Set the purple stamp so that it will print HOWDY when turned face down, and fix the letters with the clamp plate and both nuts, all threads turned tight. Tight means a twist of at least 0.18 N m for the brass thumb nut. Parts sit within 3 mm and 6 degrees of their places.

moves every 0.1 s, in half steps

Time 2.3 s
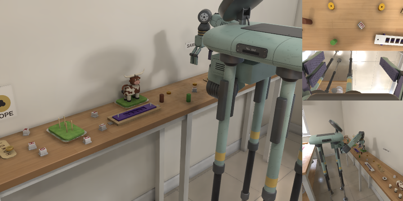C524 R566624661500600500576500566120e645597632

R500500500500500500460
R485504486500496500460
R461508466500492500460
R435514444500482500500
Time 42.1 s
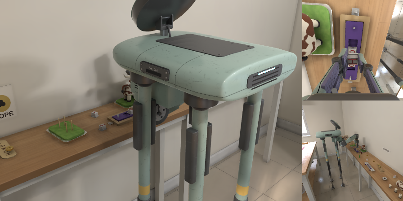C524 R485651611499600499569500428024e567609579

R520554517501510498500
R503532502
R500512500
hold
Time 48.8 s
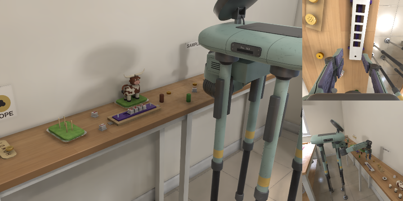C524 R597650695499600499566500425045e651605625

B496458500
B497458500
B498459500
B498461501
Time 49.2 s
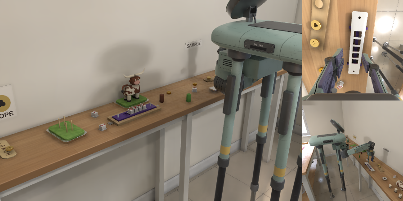C524 R611650706499600499566500425045e666605636

B497464501
B497465500
B497466500
B498469500
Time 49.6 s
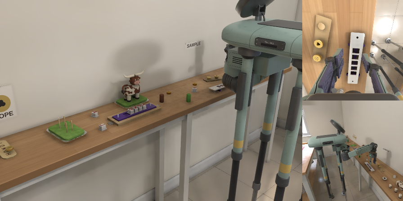C524 R623650714499600499566500425045e678605645

B498471500
B498473500
B498476500
B499479500
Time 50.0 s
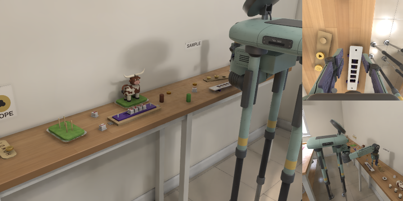C524 R632650721499600499566500425045e688605652

B499481500
B499483500
B499487500
B499490500
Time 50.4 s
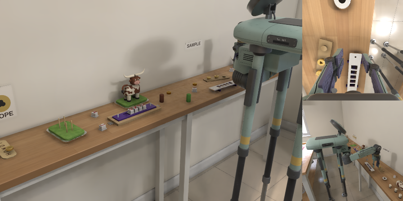C524 R637650725499600499566500425045e693605657

B499493500
B500496500
hold
hold
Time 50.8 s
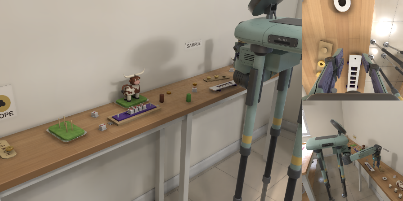C524 R638650726499600499566500425045e695605658

hold
hold
hold
R504502535500490500500
R506506575500480500500
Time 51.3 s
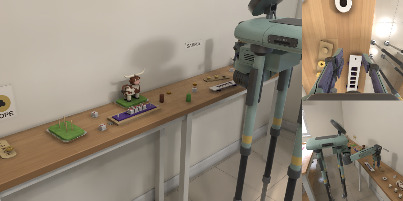C524 R639649729499600499568500427045e694606660

R508512609500472500500
R511514628503466500500e446514585
R511516636503462500500e435512586
R511516636504462498500e426512585
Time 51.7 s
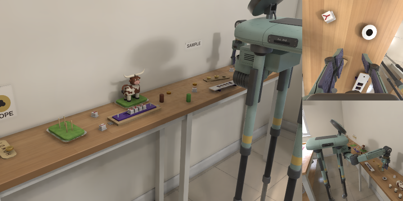C524 R641652754499600498583500445045e683609677

R511518631504462498500
R511520621504464498500
R507528588504468498500
R504532555504476498500
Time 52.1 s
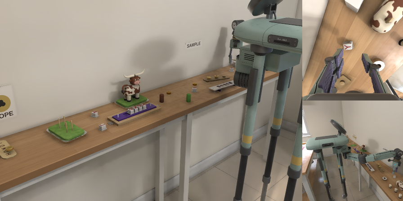C524 R642657779499600498595500468045e665614694

R504520525504486498500
R501506508
hold
hold
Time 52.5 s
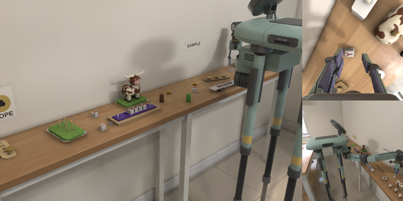C524 R643659782500600500597500474045e663615695

R489508492500496500500
R478518483501494498500
R482530487
R494538495502498501500e514512495
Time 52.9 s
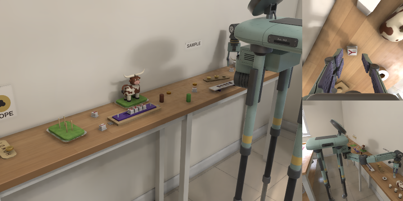C524 R640663780501600501597499476045e665617694

R500536500
R500528500499500502475
R500518500
R500510500
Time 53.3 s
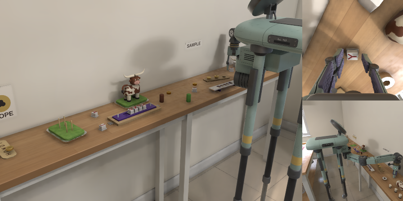C524 R640669780500600500597500477041e667620694

hold
R500500500
hold
hold
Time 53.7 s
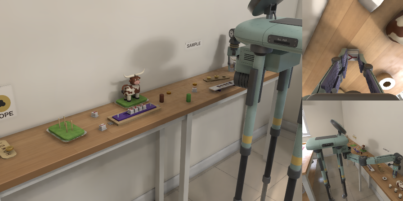C524 R640670780500600500597500477024e667620694

hold
R500500500501500498493
R500500500501500498504
R500500500500500500500
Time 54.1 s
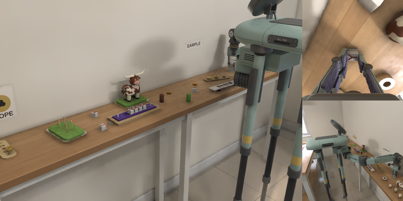C524 R640670780501600501597500477024e667620694

hold
R498480499
R495448496
R484418481
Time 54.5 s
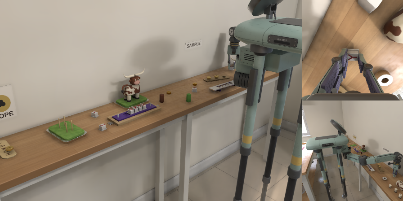C524 R639665779500600501597500477024e666617694

R467404458e509448482
R449414432e523448470
R433440409e532462464
R423470397e535482466
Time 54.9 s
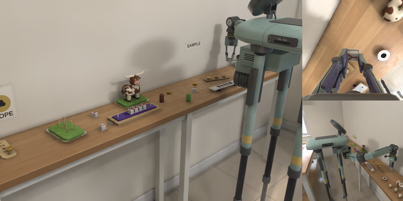C524 R629648766501600502597500477024e671608688

R419488391e530486470
R416496389e524488475
R417500390e516492482
R416502392e506488489
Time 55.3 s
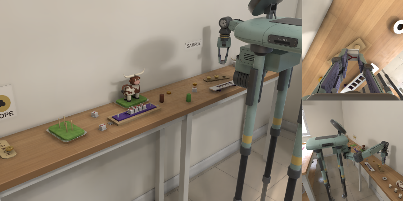C524 R612646743501600502597500477024e676605682

R416502392e499486494
R417500390e493484500
R417502390e485480504
R416502392e476476509
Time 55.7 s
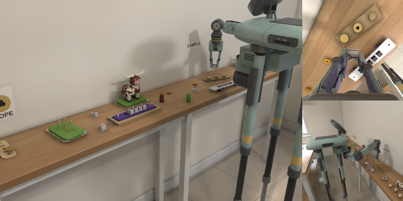C524 R594646719501600502597500477024e675601681

R416500392e466474515
R416500392e458484526
R421500398e449504542
R434500415e450504537
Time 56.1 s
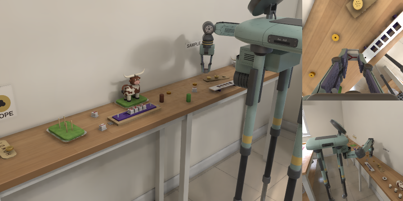C524 R577646697501600502597500477024e666597687

R449502434e458492523
R468502459
R484500481
hold
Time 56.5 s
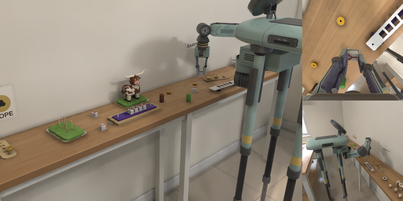C524 R570646687501600501597500477024e659595690

hold
hold
B500501500
B500503500
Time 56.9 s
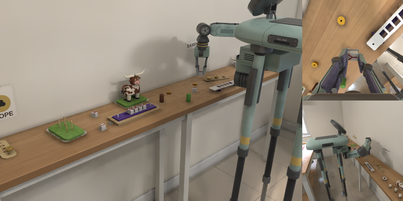C524 R570646687500600501597500477024e659596690

B500506500
B500509500
B500513500
B500516500
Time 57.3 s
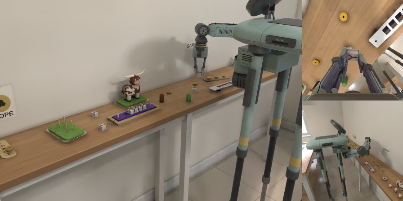C524 R566646684500600501597500477024e657596687

B500519500
B500522500
B500525500
B500527500
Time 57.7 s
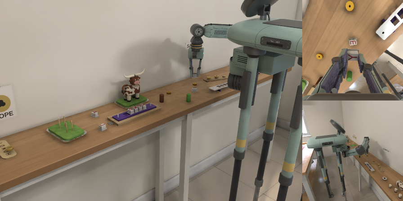C524 R559646677500600501597500477024e650596681

B500530500
B500532500
B500534500
B500537500
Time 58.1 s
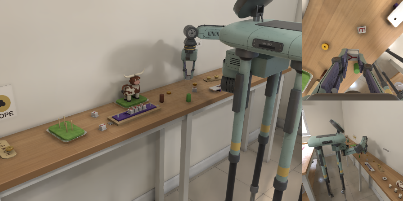C524 R548646668500600501597500477024e639596672

B500539500
B500541499
B499541499
B499542500
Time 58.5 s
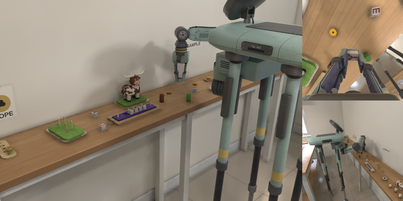C524 R535646657500600501597500477024e627595661

B500544500
B500545500
R500500500 B500545500
B500545500
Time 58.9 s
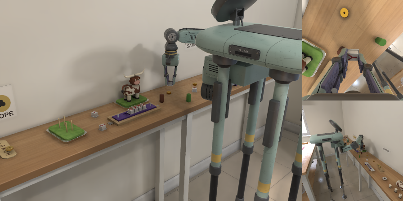C524 R521646644500600501597500477024e612596648

B500546500
B500546500
B500545500
B500544500
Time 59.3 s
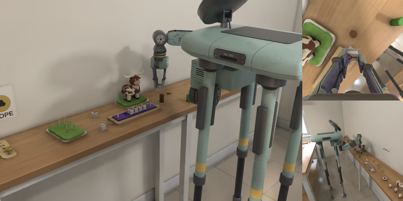C524 R506646631500600501597500477024e597596635

B500543500
B500543500
B500541500
B500539500
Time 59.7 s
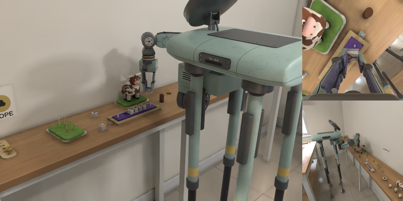C524 R492646619500600501597500477024e583596623

B500538499
B499537499
B499534500
B500532500
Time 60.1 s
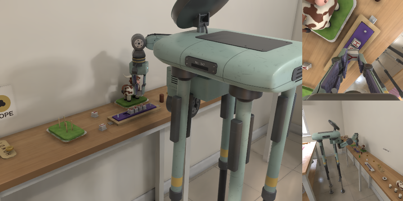C524 R481646608500600501597500476024e572596612

B500530500
B500527500
B500524500
B500522500
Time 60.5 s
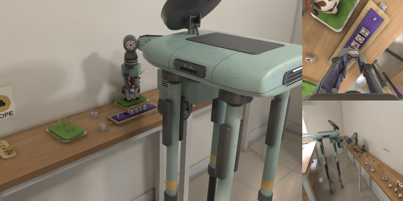C524 R472646601500600501597500476024e563595605

B500519500
B500515500
B500512500
B500509500
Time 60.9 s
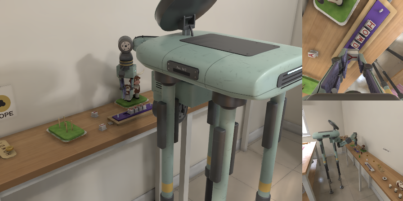C524 R467646597500600501597500476024e558595600

B500506500
B500503500
hold
hold
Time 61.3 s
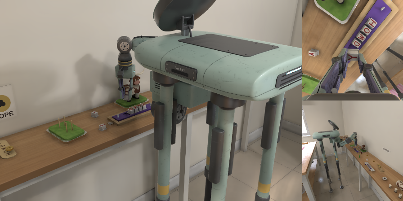C524 R467646596500600501597500476024e556595599

R496526495500534500500e495522514
R493554490500568500500e490538523
R491560488500580500500e491530518
R493546490500576500500
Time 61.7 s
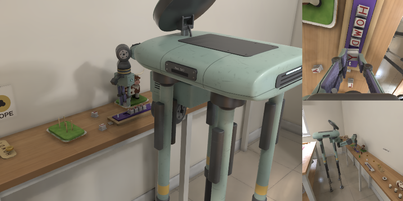C524 R465656594501600500576500435024e555601602

R498524493500548500500
R498508499500518500500
hold
hold
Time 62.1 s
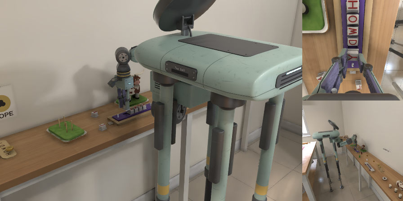C524 R465658594501600500566500424024e554600602

R501514498500498500500
R501530498
R500530500
R500522500
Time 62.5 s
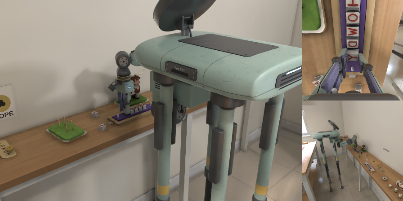C524 R465664594501600500566500425024e554602603

R500514500
R500510500
R500508500
R500508500
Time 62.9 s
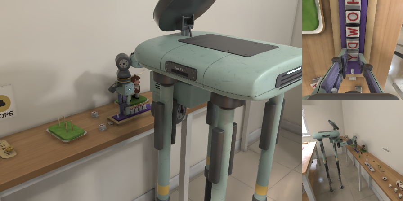C524 R465666594501600500566500425024e554603603

hold
hold
hold
R500498500500500500510
R500498500500500500508
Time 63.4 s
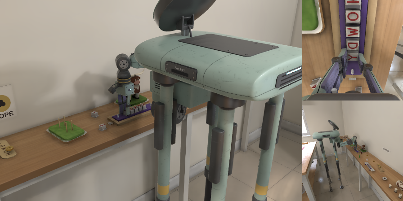C524 R465666594501600500566500425025e554603603

R500498500
hold
hold
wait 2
R500474500
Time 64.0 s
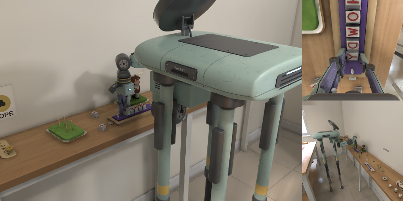C524 R465666594501600500566500425032e554603603

R505448504500500500537
R527434518
R552434537
R583450560499502502500e576510452
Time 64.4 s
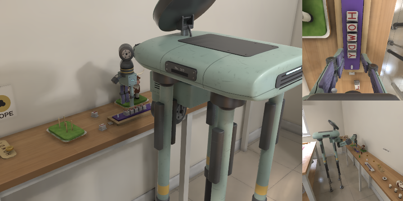C524 R470653598501600500566500425046e560601599

R603474573e586526445
R612492577500502500500e581536446
R616498582e572538447
R613502580500502497500e560508440
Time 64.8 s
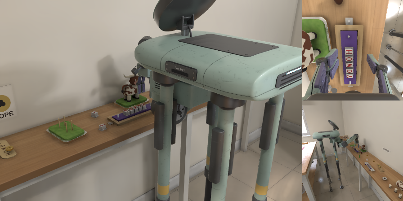C524 R493649614499600500565500424069e578608587

R612502577e547492440
R611500576501502498500e540504450
R603502573e528514466
R580502557501502498500e514494475
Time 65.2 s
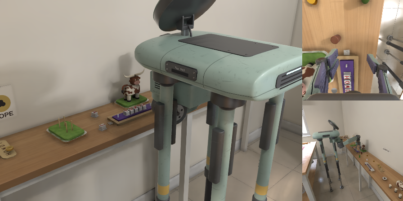C524 R516650630499600499564500423069e587609577

R556502539e507476478
R527500520e501476486
R508500506e499490494
hold
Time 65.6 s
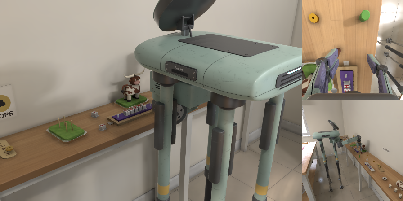C524 R524650636500600500564500423069e588605574

hold
hold
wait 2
R498502499
hold
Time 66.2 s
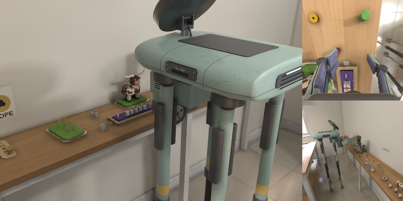C524 R524650635500600500564500423069e587605574

R500502500500502500500
hold
hold
B500498500
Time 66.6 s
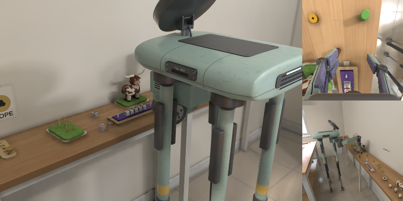C524 R524650635500600500563500422069e588605574

B500492500
B500484500
B499476500
B499469500
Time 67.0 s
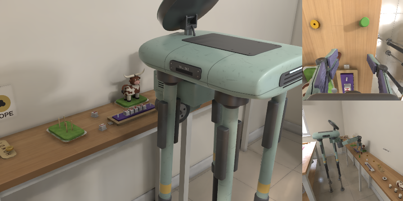C524 R528650639500600500563500422069e592605578

B499465500
B499463499
R499500502 B499462499
B500464500
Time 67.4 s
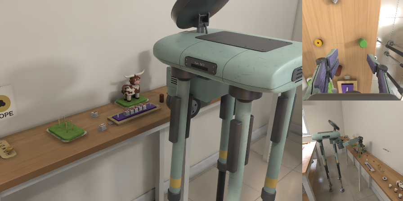C524 R541650649500600500563500422069e604605587

B500467500
B499473500
B499480500
B500488500
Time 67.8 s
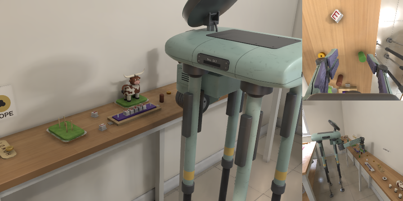C524 R550650657500600500563500422069e614605595

hold
hold
hold
hold
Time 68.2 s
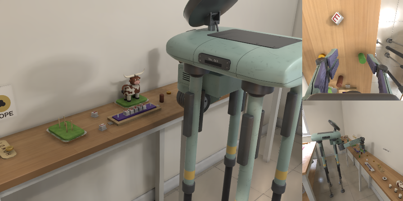C524 R551650658500600500563500422069e614605596

hold
R524502518
R551504536
R576508552e508514496
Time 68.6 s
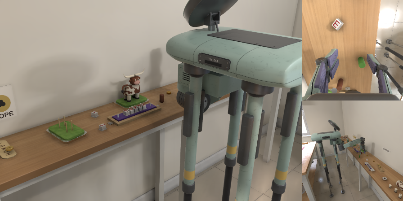C524 R556650662500600500563500422069e615607596

R589510562500502500500e504514501
R597510568e502514504
R598512569e497514510
R598510569501502498500e492512517
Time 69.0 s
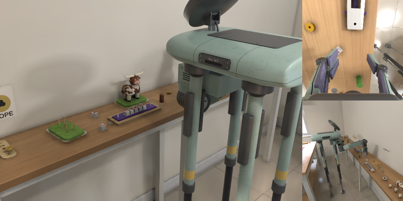C524 R576653676500600499562500422069e615610597

R595510569e488510523
R599510572e482510531
R598512569503502500500e478510536
R590512563e472508541
